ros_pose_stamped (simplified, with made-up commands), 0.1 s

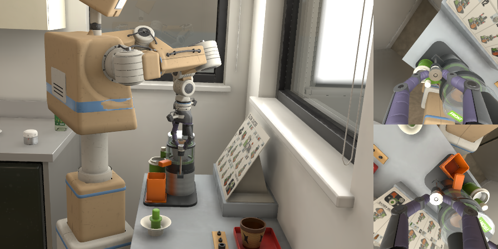R 344 -60 1011, 0 0 -100, -28 96 0, 23, tips 0 -19 145, 0 20 146. L 440 113 1010, 0 0 -100, 27 -96 0, 23, tips 0 19 146, 0 -20 146. Base. Camera -472 -1448 1525, 50 83 -26, 86 -51 4
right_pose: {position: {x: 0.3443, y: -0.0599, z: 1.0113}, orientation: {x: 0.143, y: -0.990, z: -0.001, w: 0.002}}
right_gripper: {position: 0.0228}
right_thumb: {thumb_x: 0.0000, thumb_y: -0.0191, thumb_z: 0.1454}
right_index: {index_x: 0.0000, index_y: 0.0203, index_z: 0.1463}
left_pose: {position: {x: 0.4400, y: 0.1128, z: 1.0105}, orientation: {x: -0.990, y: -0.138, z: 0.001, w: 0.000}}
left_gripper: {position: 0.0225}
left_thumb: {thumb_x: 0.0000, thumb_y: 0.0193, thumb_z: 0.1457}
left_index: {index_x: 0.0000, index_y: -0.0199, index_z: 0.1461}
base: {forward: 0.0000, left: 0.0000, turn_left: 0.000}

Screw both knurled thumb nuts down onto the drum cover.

right_pose: {position: {x: 0.3450, y: -0.0603, z: 1.0122}, orientation: {x: 0.089, y: -0.996, z: -0.002, w: -0.002}}
right_gripper: {position: 0.0078}
right_thumb: {thumb_x: 0.0000, thumb_y: -0.0055, thumb_z: 0.1400}
right_index: {index_x: 0.0000, index_y: -0.0020, index_z: 0.1376}
left_pose: {position: {x: 0.4397, y: 0.1136, z: 1.0110}, orientation: {x: -0.996, y: -0.088, z: 0.001, w: 0.001}}
left_gripper: {position: 0.0078}
left_thumb: {thumb_x: 0.0000, thumb_y: 0.0049, thumb_z: 0.1400}
left_index: {index_x: 0.0000, index_y: 0.0010, index_z: 0.1377}
